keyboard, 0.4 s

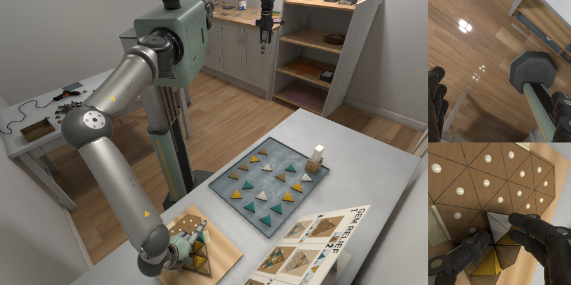R -144 762 300, 18 89 43, 40 -46 79, 24, tips 0 -21 145, 23 20 147, 0 20 147, -23 101 131. L 247 459 1271, 0 100 0, -26 0 -96, 126, tips 0 76 145, 23 -74 147, 0 -74 147, -23 -74 147. Base. Camera 1653, -5 68 73, 100 7 0

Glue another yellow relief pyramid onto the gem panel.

R> d12 r32 w6 k1 z2 thumb 0 -1 0 middle 0 1 0
